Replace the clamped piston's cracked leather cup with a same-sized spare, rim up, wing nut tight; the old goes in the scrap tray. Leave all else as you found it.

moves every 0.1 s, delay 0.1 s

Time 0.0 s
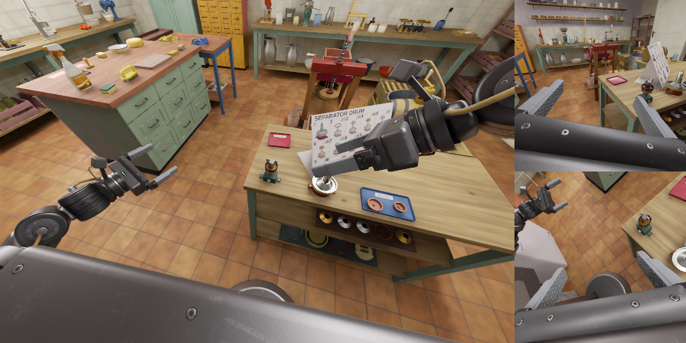C550 R536562308439573531565524573110e639522276 L426601348561507579576524439110e365610235

hold
B504500494
B515500479
R501500501 L501500501 B528499460
L503501505 B537498446
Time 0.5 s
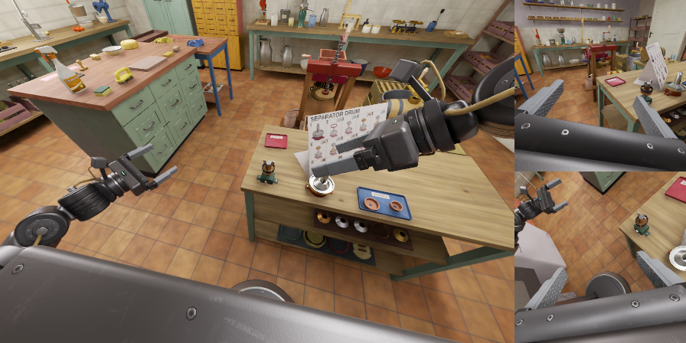C550 R536562308439573531565523573110e638522279 L427601348561506579576524439110e365611233

L504502506 B540498442
R503501502 B536498450
B525499465
B511500485
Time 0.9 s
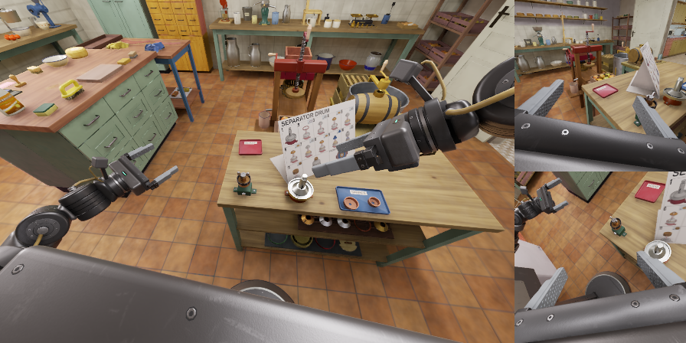C550 R536563308439573530565524572110e637522275 L427601348561507579576524439110e364610230

R496498494 L496498494
hold
hold
hold
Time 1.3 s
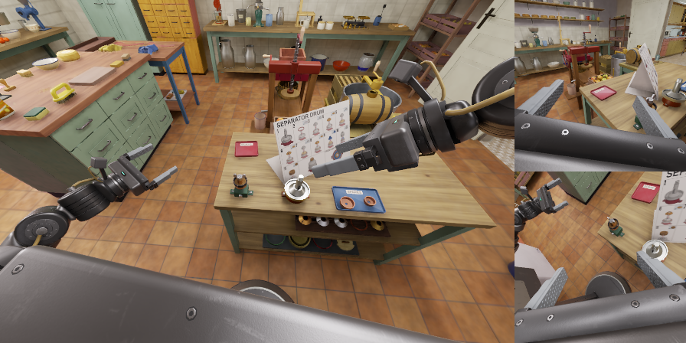C550 R536562308439573531565523573110e639522277 L426601348561507579576524439110e365610236

hold
hold
hold
hold
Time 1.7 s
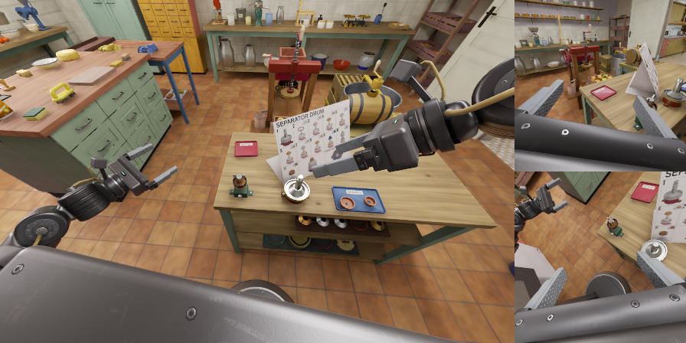C550 R536562308439573531565524573110e638522276 L426601348561507579576524439110e364610235

hold
hold
L505502501498501503500
L511504501496502506500
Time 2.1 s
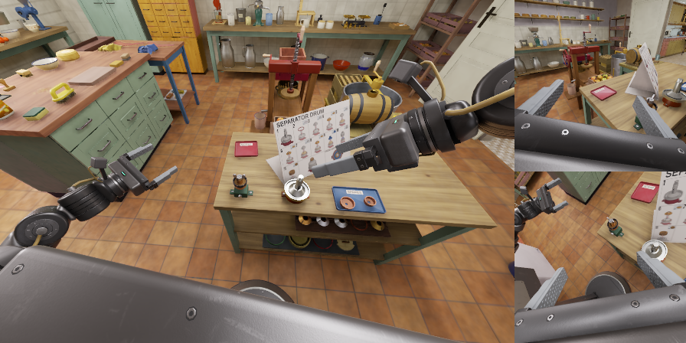C550 R536562308439573531565524572110e639522276 L426601348561507579576524439110e365610235

L518507502493504510500
L524511502491506513500
L527512503490507515500
L528513503489507516500
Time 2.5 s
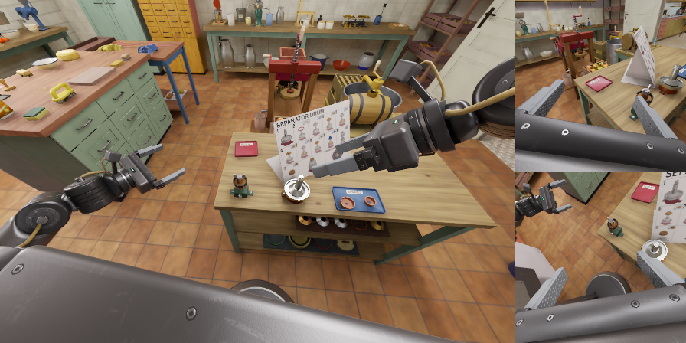C550 R536562308439573531565524572110e639522276 L434604349564523574568528433110e360605243

L528512503489507516500
L527512502489506516500
L524511501490506515500e498470559
L521510501491505514500e508483556
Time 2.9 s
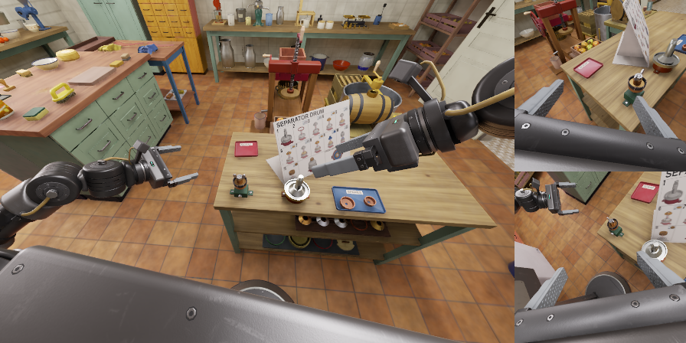C550 R536562308439573531565523572110e639522276 L444609350562546564556531423110e353591264

L521509501491506513500
L521509501490506513500
L522509502490506514500
L524510502490506515500e538495567
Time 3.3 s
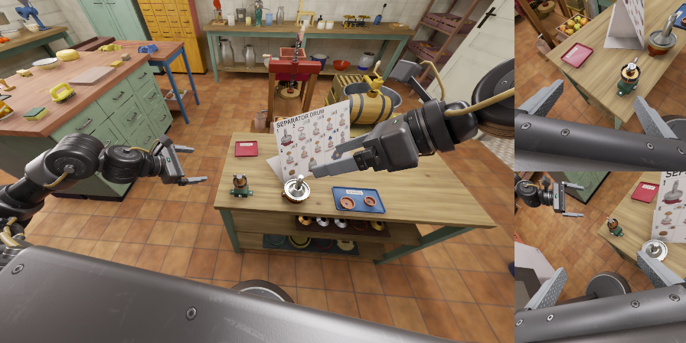C550 R536562308439573531565523572110e639522276 L452613350557563553545530416110e359587286

L526510502490507516500e541486567
L527510502489507516500e541472564
L526509502489507517500e540457560
L525510501489507517500e540449554
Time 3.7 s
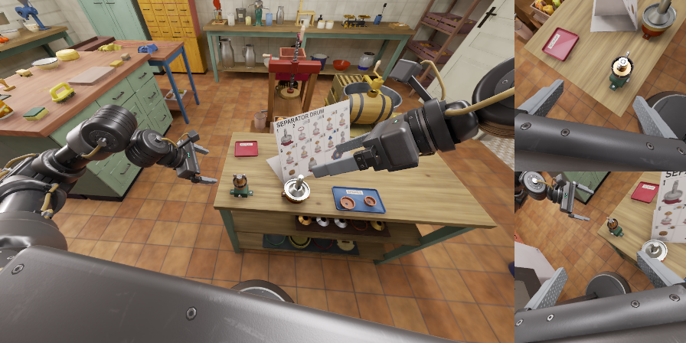C550 R536562308439573531565524572110e639522276 L462617350546580538532526409110e373583310

L524509501489507517500e544449548
L524510501489506517500e550453543
L524509502489506517500e552458537
L524509502489507516500e557461532
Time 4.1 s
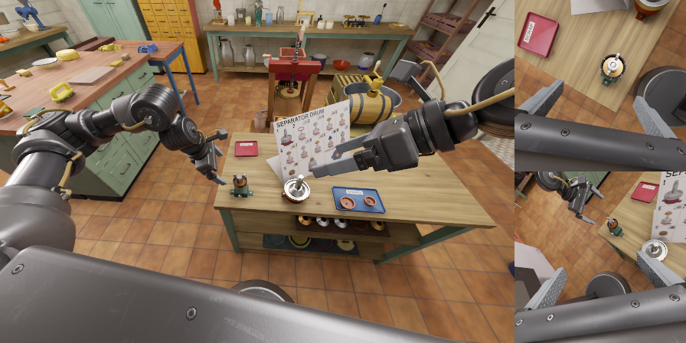C550 R536562308439573531565524572110e639522276 L471621351529593523519518403110e390565329

L524509501489507516500e558465527
L523508501489507516500e559469522
L522508501490506515500e561474516
L518505501492505512500e549482511
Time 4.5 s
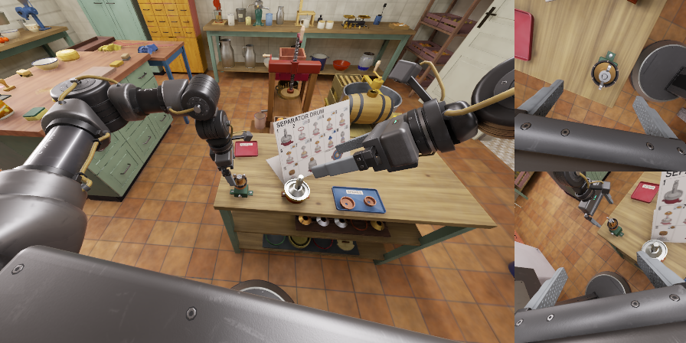C550 R536562308439573531565524572110e639522276 L480624352510599507507506400110e412551339

L513504500494503509500e538486506
L506501500
hold
hold
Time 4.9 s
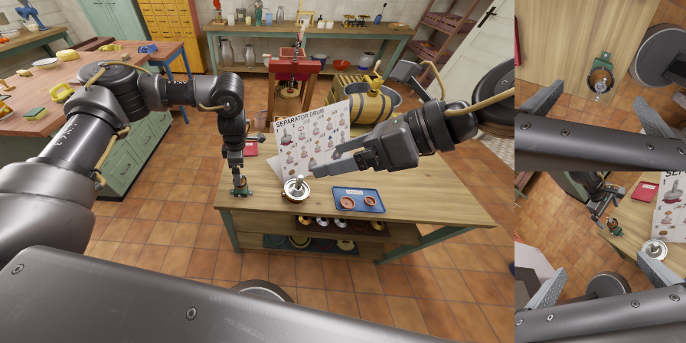C550 R536562308439573531565524572110e638521276 L484626352500600500503500400110e427545342

hold
L500501500500500500460
L501504500500500500460
L501509500500500500460e503499500
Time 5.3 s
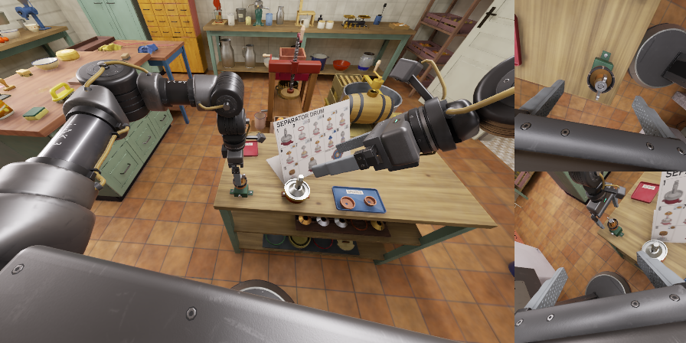C550 R536562308439573531565524572110e639521276 L485626352500600500503500400100e427545342

L500515500500500500460e504498500
L500519500500500500465e502498501
L500518499e502501501
L500515499e501500501
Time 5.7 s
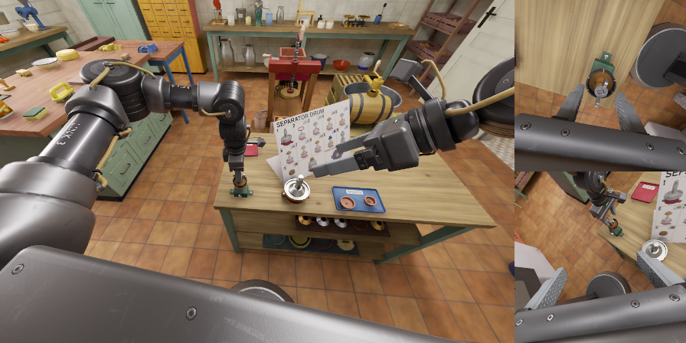C550 R536562308439573531565524572110e639522276 L485632352500600500503500400044e428545342

hold
hold
L500500500
L500500500500500500460
L500500500500500500460
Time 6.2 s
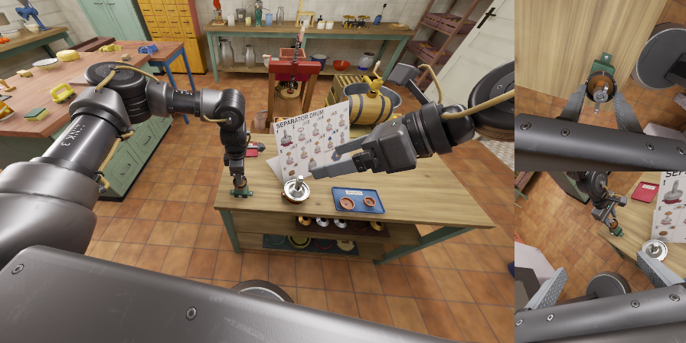C550 R536563308439573531565524572110e639522276 L485636352500600500503500400044e429546342

L500500500500500500460
L500500500500500500466
hold
hold
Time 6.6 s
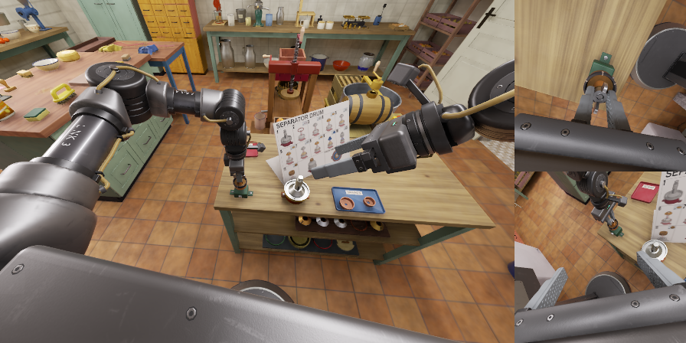C550 R536563308439573531565524572110e639522277 L485636352500600499503499400020e429546342

L500500501501497500500
L500500501501478500500e503486499
L500500501501456500500e503485499
L500500501501441500500e503486499
L500499500501438500500e502492499
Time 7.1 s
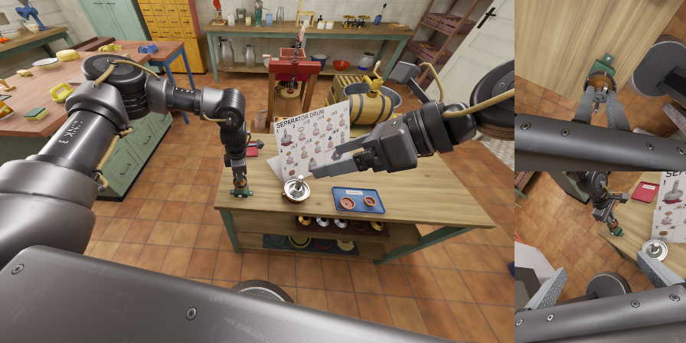C550 R536563308439573531565524573110e639522276 L485635352500600500528500404020e430542342

L500499500500438500500
L500499500500441500500e500501500
L500500500500460500500
L500500500500482500500
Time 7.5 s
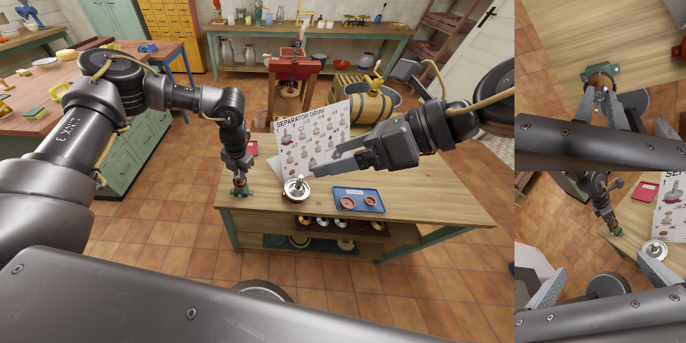C550 R536562308439573531565524572110e639521276 L485634352500600500589500454020e430541342

hold
hold
L500500500500500500536
hold
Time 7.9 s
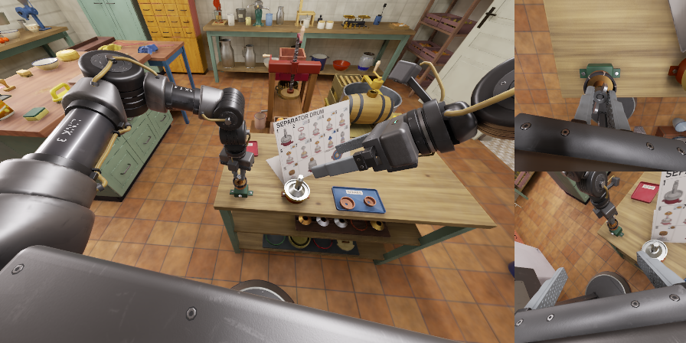C550 R536562308439573531565524572110e639522276 L485635352500600500595500469020e429541342

hold
hold
hold
hold
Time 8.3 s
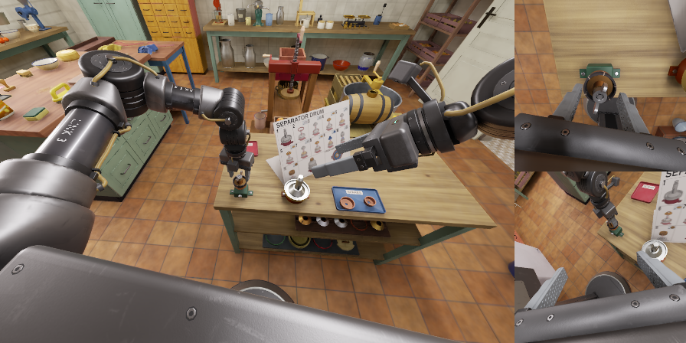C550 R536562308439573531565524572110e639522276 L485635352500600500595500469056e429541342

L500499500
L497494501
L494490503
L492491512500499500500
L492496521500498500500
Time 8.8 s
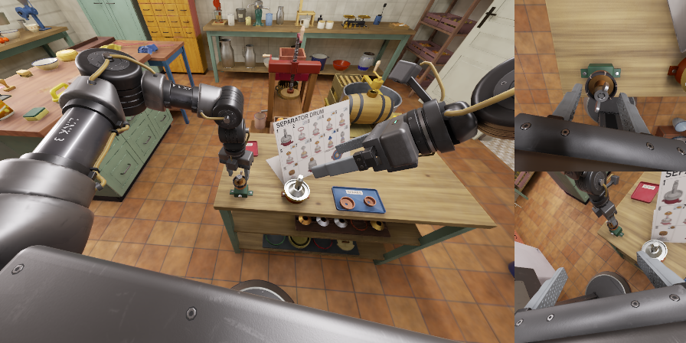C550 R536562308439573531565524572110e639522276 L484633352500600500595500469056e428540342

L486499523500497501500
L479500517500497501500
L473500505500496500500
L472500494501496500500e474497495
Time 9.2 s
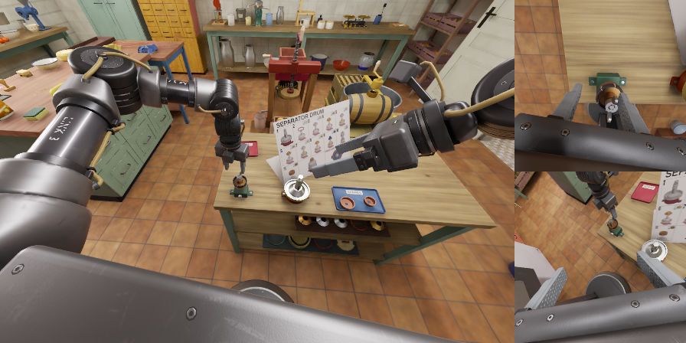C550 R536562308439573531565524572110e638522276 L479632359500600499596500471057e426540341

L477500481501497500500e474495494
L486500473500497500500
L501499471500497500500
L513499474500497500500
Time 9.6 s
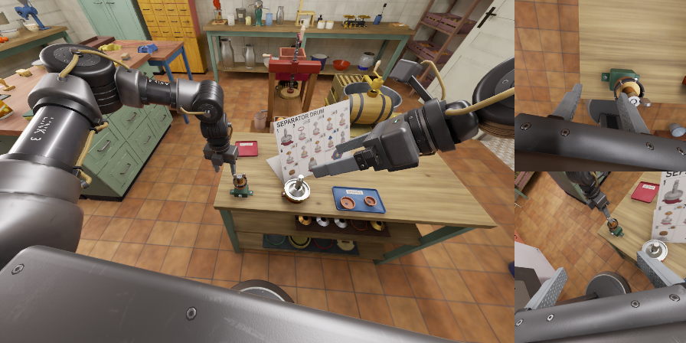C550 R536562308439573531565524573110e639522276 L471631355500600500597500476056e417538339

L524499483500497500500
L528500493499497500500
L527500507499497500500
L522500518499497500500
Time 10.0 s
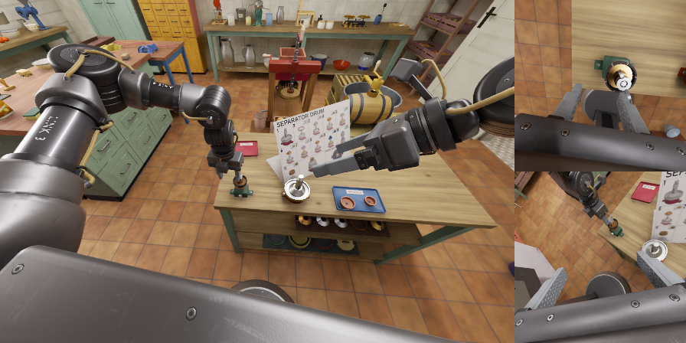C550 R536562308439573531565524573110e639521276 L477631348500600500598500480056e422539340

L510499525500497500500
L498499527500497500500
L484500523501496500500
L475500515501496500500
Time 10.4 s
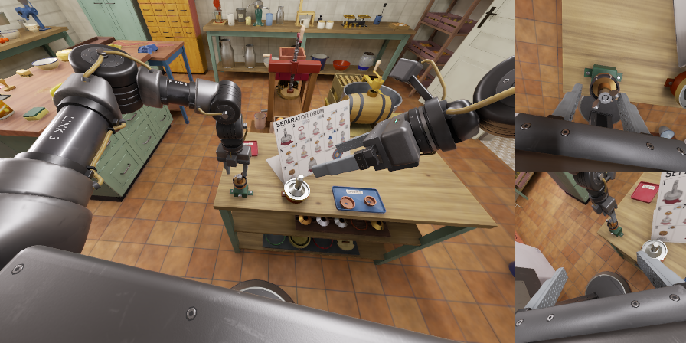C550 R536562308439573531565524572110e638521276 L482631355500600500599500484056e427539341

L471500501501496500500
L472500490500497500500
L480500478500497500500
L491499472500497500500e485495496
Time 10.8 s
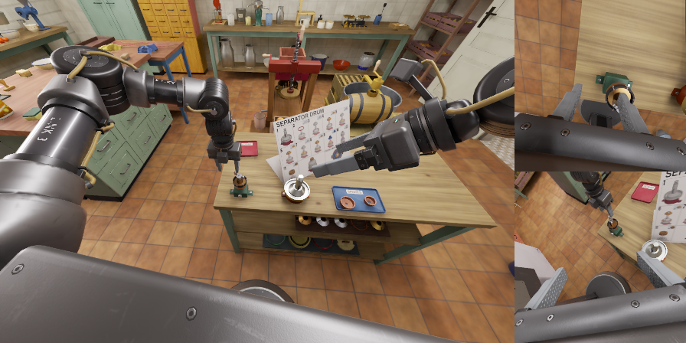C550 R536562308439573531565524573110e639521276 L473631357500600500599500489056e419539340

L505499471500497500500e502490499
L517499476500497500500e517488502
L526500486500497500500e526491504
L529500498499497500500e529497505
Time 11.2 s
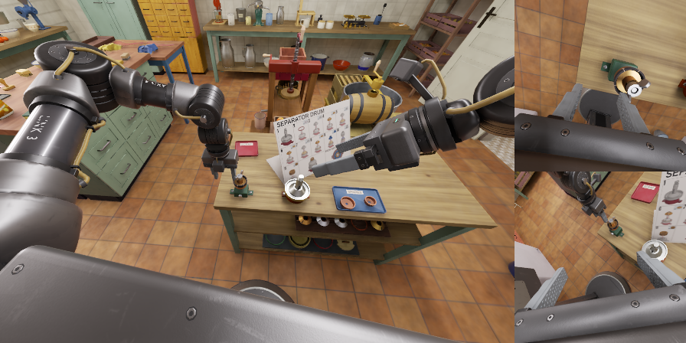C550 R536562308439573531565524572110e639521276 L473631348500600500600500493056e418537339

L526500511499497500500
L518499521500497500500
L505499527500497500500
L494499527500496499500
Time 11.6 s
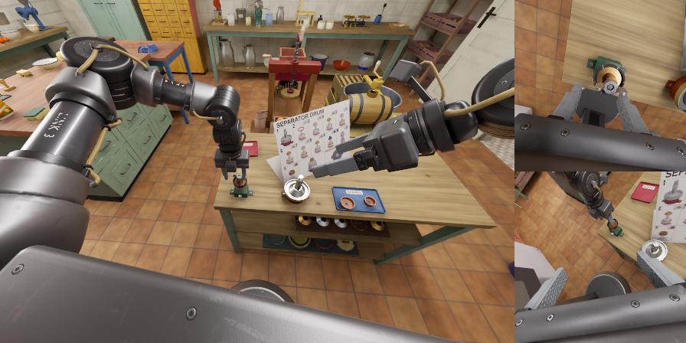C550 R536562308439573531565524572110e639522276 L482631350499600500600501497056e427536341

L482500520500496499500
L474500510501496500500
L471500497501497500500
L474500486501497500500
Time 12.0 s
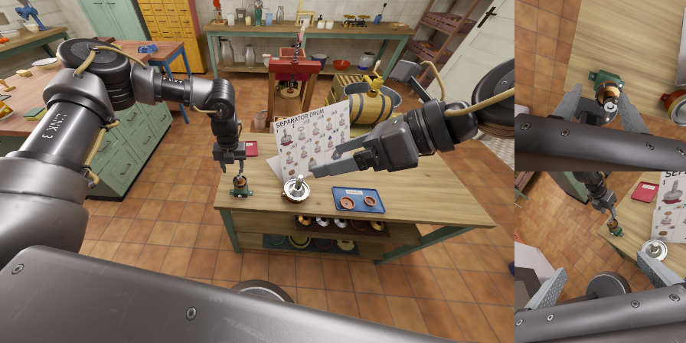C550 R536562308439573531565524572110e638522276 L477631357500600499600500502057e424537340

L483500476500497500500
L495499471500497501500
L509499472500497501500
L520499478500497500500
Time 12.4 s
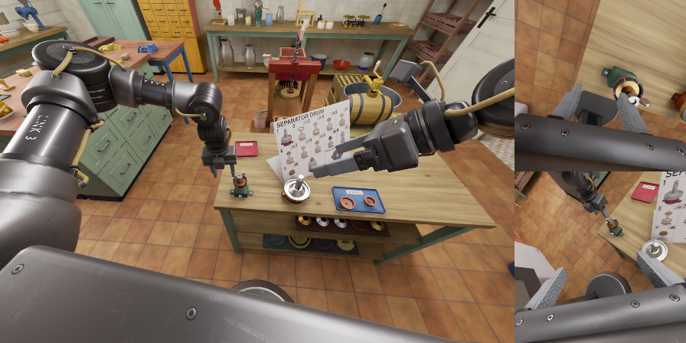C550 R536562308439573531565524572110e639522276 L470631350500600500600500506056e416537339

L528500490499497500500e525498505
L529500502499497500500
L524500515500497500500
L515500524500497500500
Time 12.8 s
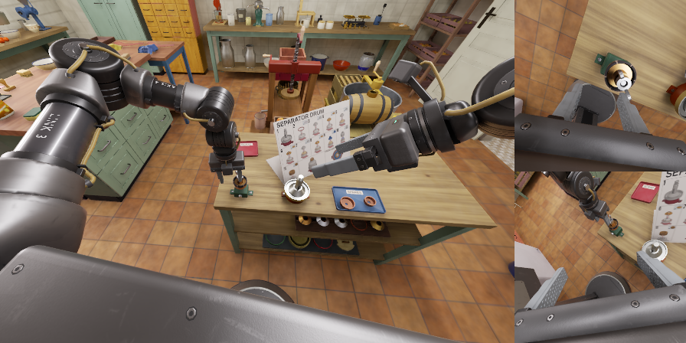C550 R536562308439573531565524572110e639522276 L479631346500600500599500510056e424536341

L501499528500496500500
L489499525500496499500
L478500517501496499500
L472500506500497500500
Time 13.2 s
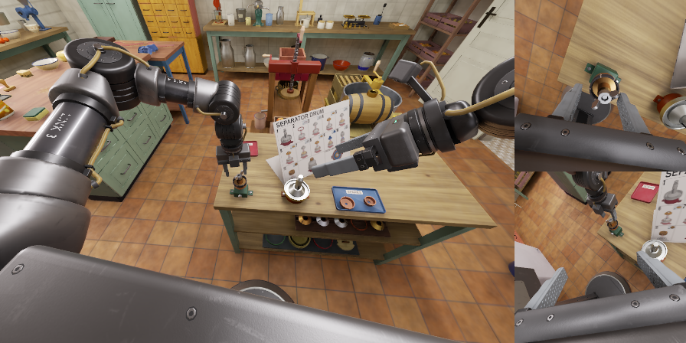C550 R536562308439573531565524572110e638522276 L481631354499600500599501514056e427537341

L472500492500497500500
L477500482500497501500
L488500474500497500500
L500499471500497500500
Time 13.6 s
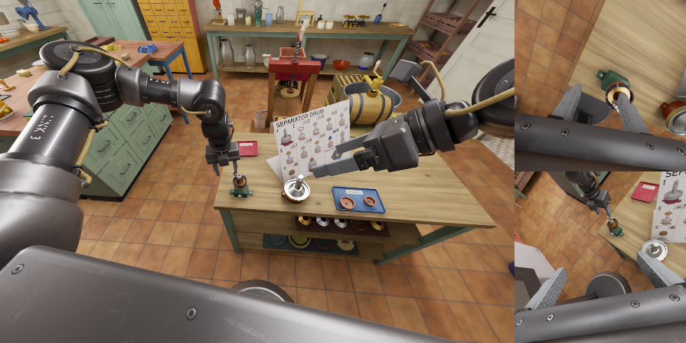C550 R536562308439573531565524573110e639522276 L471631353500600500598500519056e417537339

L514499475500496500500e511497502
L524500482
L529500495500497500500
L527500507500497500500
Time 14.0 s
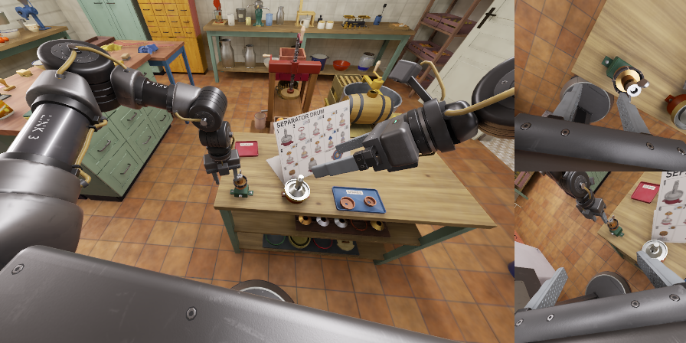C550 R536562308439573531565524573110e639522276 L475631344500600500597500524056e420537340

L519499518500496500500
L511500524500497500500
L507506519500498500500
L507511510
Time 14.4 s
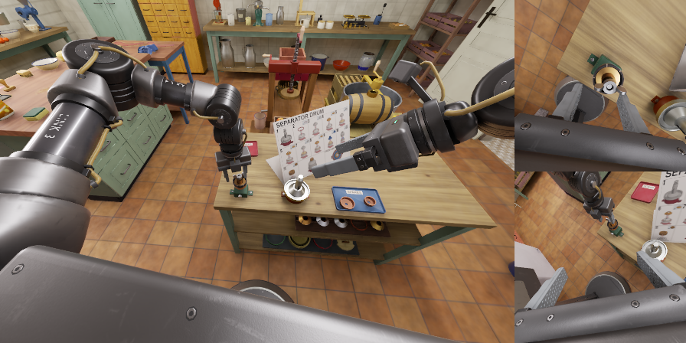C550 R536562308439573531565524572110e638522276 L482631349500600500596500528056e427537341

L505510502
hold
hold
L500499500500500500460
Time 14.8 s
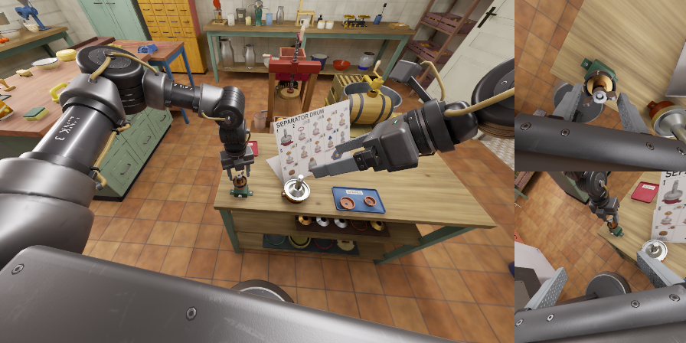C550 R536562308439573531565524572110e638522276 L484634352500600500596500528056e430540342

L500499500500500500460
L500500500500500500460
L500500500500500500460
L498501497499500500468
